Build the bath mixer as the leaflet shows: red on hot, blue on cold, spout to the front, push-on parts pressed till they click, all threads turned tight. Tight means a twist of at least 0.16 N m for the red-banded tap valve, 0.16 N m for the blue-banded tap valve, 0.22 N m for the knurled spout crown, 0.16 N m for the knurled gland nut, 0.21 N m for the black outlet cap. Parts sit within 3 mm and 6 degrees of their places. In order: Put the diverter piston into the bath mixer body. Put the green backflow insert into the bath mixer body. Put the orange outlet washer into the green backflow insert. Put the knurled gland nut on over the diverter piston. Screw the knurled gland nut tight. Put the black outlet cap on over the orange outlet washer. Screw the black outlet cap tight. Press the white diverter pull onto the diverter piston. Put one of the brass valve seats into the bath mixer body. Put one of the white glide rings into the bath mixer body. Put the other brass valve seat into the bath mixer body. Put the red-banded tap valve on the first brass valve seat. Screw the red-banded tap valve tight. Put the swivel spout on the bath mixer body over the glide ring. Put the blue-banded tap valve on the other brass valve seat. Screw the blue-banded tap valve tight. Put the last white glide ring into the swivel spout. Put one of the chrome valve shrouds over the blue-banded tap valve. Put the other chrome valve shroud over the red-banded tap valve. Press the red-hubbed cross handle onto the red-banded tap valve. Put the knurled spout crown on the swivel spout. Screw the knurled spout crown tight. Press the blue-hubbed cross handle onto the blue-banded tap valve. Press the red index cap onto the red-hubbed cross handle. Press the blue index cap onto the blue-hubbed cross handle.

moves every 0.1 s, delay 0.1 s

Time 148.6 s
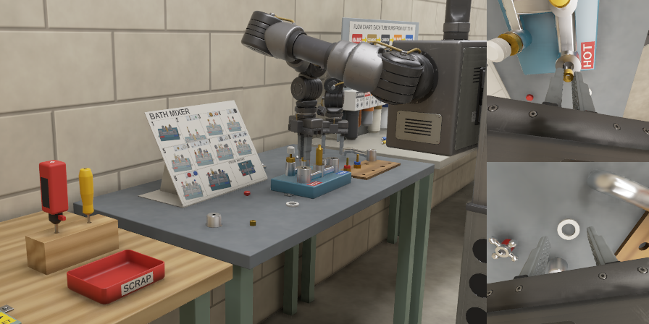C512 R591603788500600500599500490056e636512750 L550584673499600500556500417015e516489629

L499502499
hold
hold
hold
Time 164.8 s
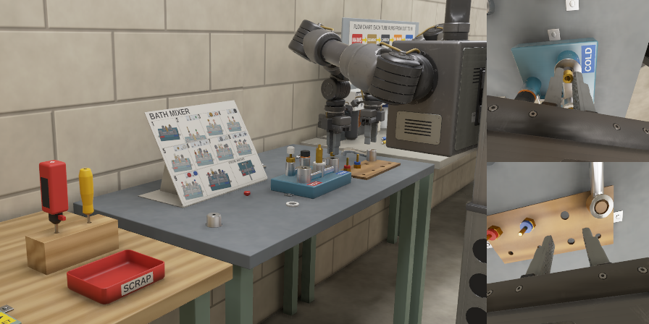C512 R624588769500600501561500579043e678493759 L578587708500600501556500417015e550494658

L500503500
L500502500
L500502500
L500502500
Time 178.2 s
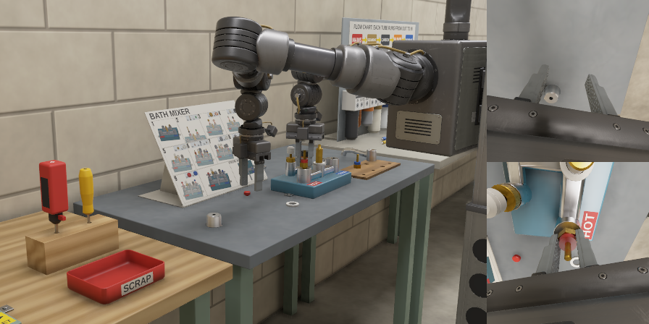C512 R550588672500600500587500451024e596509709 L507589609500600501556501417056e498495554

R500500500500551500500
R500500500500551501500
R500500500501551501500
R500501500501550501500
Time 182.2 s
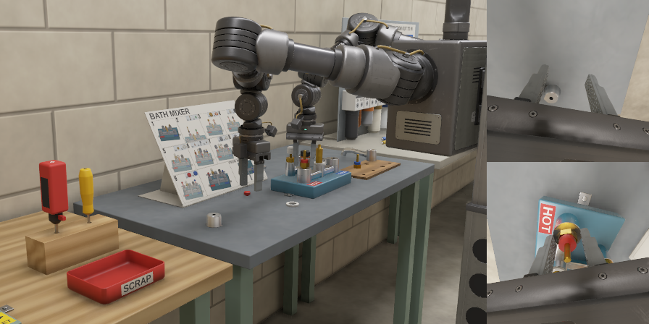C512 R550588673500600501400500502038e596487701 L507589609500600501556501417056e498495554

R500499500500469499500
R501499499500489500500
hold
R500498500500500500478
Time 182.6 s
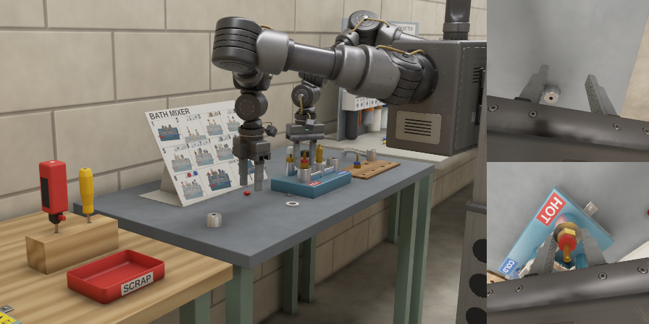C512 R550588672500600501404500473038e596486700 L507589609500600501556501417056e498495554

hold
R500499500
hold
R500499500500504500500
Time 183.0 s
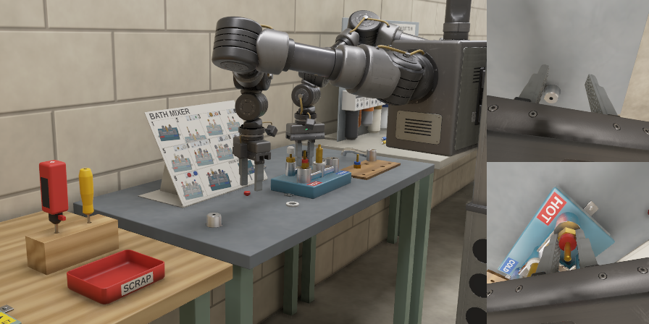C512 R550588673500600501404501474024e596486700 L507589609500600501556501417056e498495554

R500499500500522501500
R500499500500541501500
R500499500500550501500
R500499500500552501500
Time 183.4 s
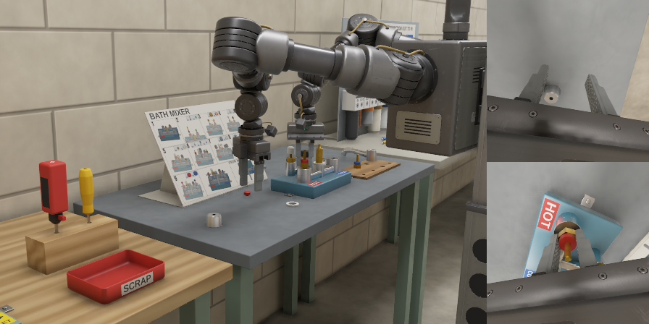C512 R550588673501600501401500514024e596488701 L507589609500600501556500417056e498495554

R499499500500552501500
R499499500500551501500
R499499500500551501500
R499499500501552501500
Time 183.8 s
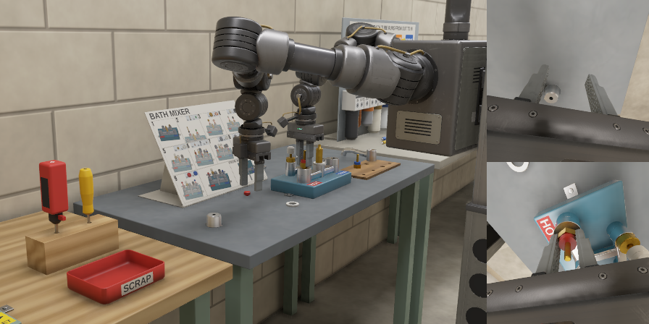C512 R550588673501600500448500585024e596496705 L507589609500600501556501417056e498495554

R499499500501552501500e501505504
R499500500501551501500
R499500500501552501500e500500500
R499499500501552501500e500500500
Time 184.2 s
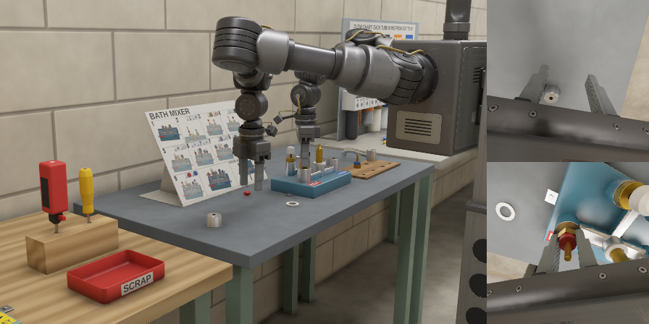C512 R550588672501600500513500599024e596498706 L507589609500600501556501417056e498495554

R499499500501552501500e500497499
R499500500501551501500
R499500500501551501500e500498499
R499500501501552501500e500496498
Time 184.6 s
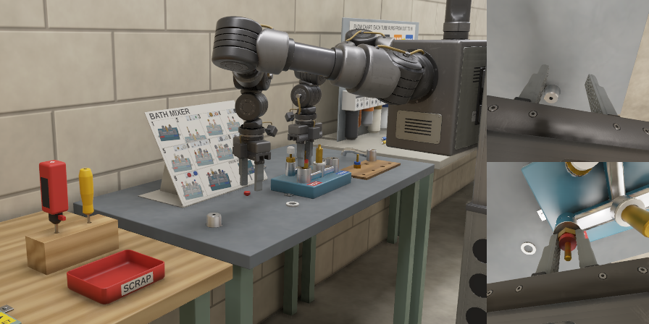C512 R550588672500600500579500561024e596498707 L507589609500600501556501417056e498494554

R499500501501551501500e500496498
R500500501501551500500
R500500501501552500500e499500498
R500500501501552500500e499500498
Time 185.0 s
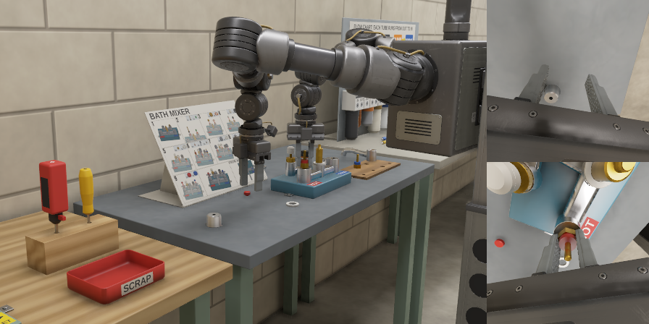C512 R550588672500600500599500488024e596498707 L507589609500600501556501417056e498495554

R500500501501551500500e499500498
R500500501501552500500e499500498
R500500500501552500500e499498497
R500500500501552500500e500501500
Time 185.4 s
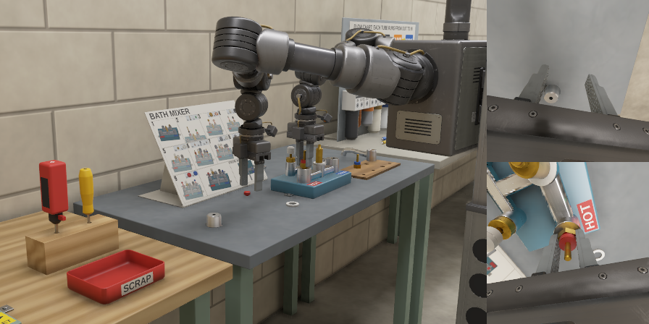C512 R550588672500600500563500422024e596498707 L507589609500600501556501417056e498495554

R500500500501552500500e499501498
R500500500501552500500
R500500500501552500500e499506500
R500500500500548500500e500500500
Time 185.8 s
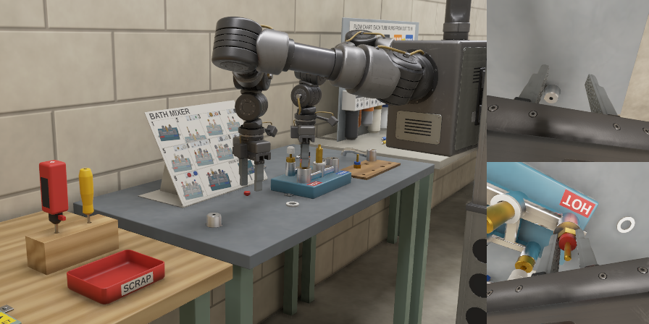C512 R550588672500600500490500401024e596499707 L507589609500600501556501417056e498495554

R500500500500530500500
R500499500501510500500
hold
hold
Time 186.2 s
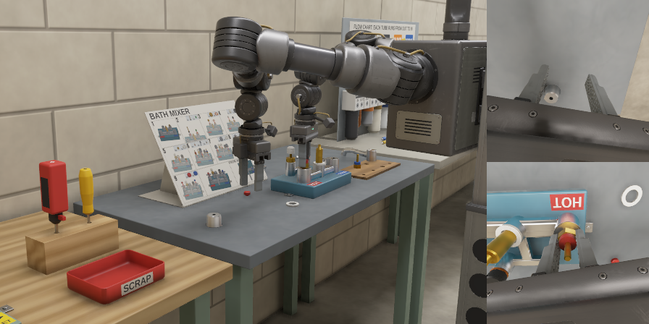C512 R550589673500600500455500411024e596499707 L507589609500600501556501417056e498495554

R500499500500500500514
hold
hold
hold
R500499500501488500500
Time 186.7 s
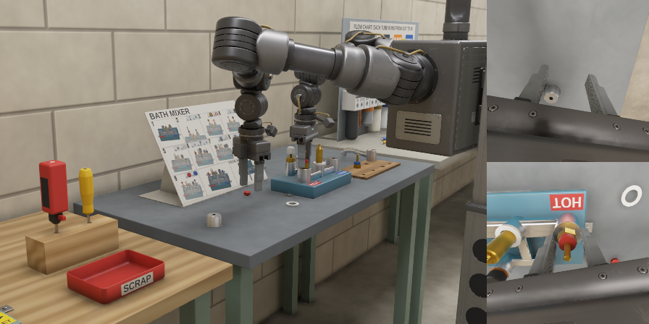C512 R550589672500600500455500411038e596499707 L507589609500600501556501417056e498495554

R500499500500466500500
R501499500500451500500e501486496
R501499500500448500500
R500499500500446500500
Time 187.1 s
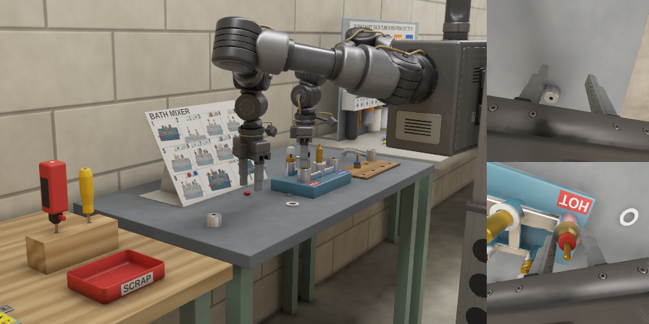C512 R550589672500600500496500400038e596496706 L507589609500600501556500417056e498495554

R500498500500446500500e500485492
R500499500500447499500
R500499500500447499500
R500498500500447500500
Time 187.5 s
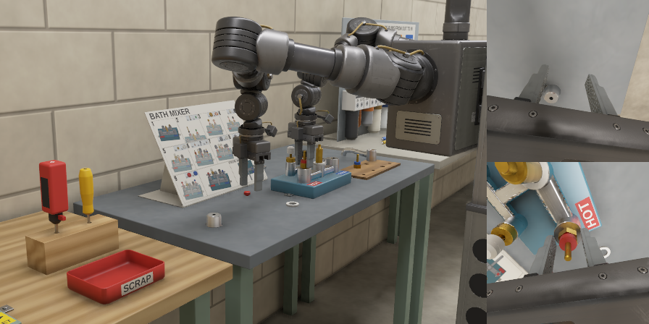C512 R550589672500600501576500435038e596489702 L507589609500600501556501417056e498495554

R501498501500446500500e501494498
R500499501500446500500e500501501
R500499500500447500500e500504503
R500499500500447500500
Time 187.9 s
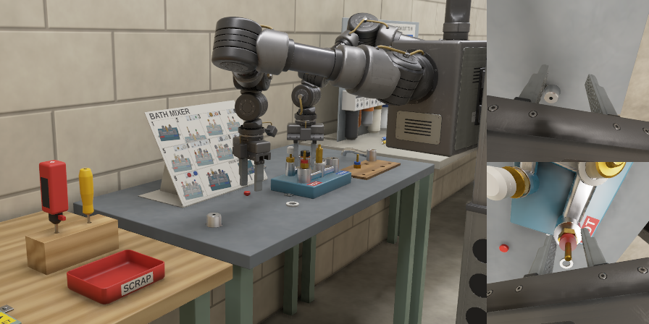C512 R550589672500600500600500501038e596488701 L507589609500600501556501417056e498495554

R500499500500446499500e500500500
R500499500500446499500e500501501
R501499500500447500500e500501501
R500499501500447500500e501499501
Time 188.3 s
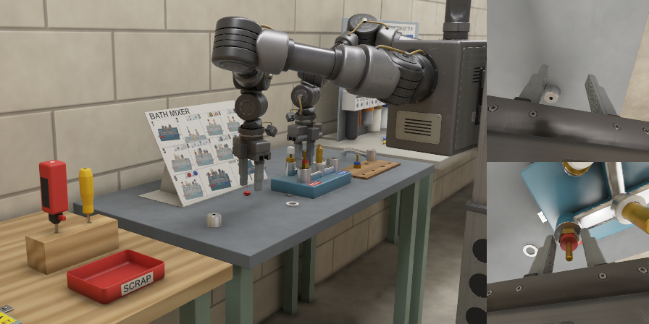C512 R550589672500600500569499573038e596488701 L507589609500600501556501417056e498495554

R500498501500447500500e500498499
R500498500500447500500e500499500
R500499500500447500500e500500500
R500500500500446500500e500500499
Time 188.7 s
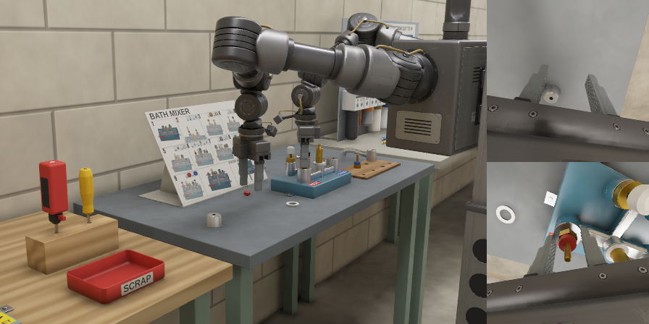C512 R550588673500600501496499600038e596487701 L507589609500600501556501417056e498494554

R501499500500446499500e500500500
R501498500500447499500e500502501
R500499500500446500500e500501501
R500499500500446500500e500501501
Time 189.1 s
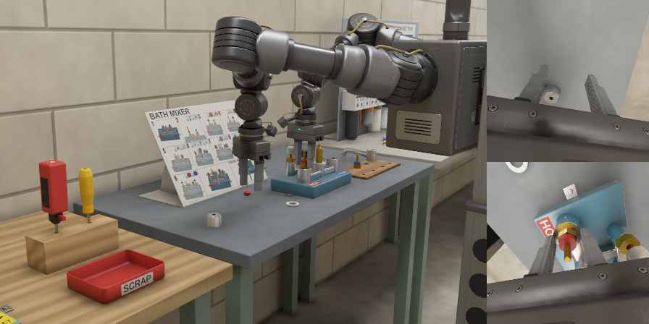C512 R550589672500600501425500566038e596488701 L507589609500600501556501417056e498495554

R500498500500446500500
R500499500500459499500e500499499
R500499500500480499500
hold
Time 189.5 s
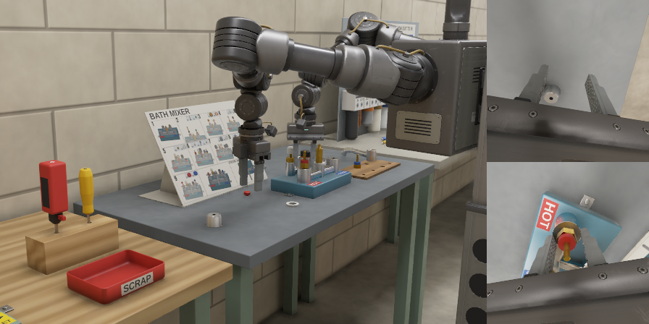C512 R550588673500600501400500499038e596487701 L507589609500600501556501417056e498495554

hold
R501499500500500501478
hold
hold
